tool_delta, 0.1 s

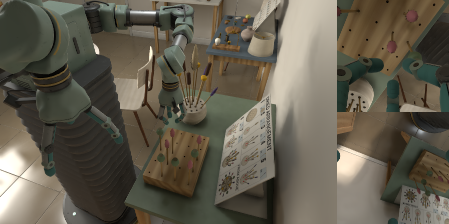R -203 364 329, 0 100 0, 45 0 89, 142, tips 0 -82 147, 71 41 147, -71 41 147. L -11 614 656, -1 100 -2, -75 -3 -66, 30, tips 0 23 147, 20 -12 146, -20 -11 147. Base. Camera 862, -2 66 75, 100 4 0

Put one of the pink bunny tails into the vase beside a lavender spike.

R500500500 L515513511503500502500t500500500i500500500m500500500 B500500500
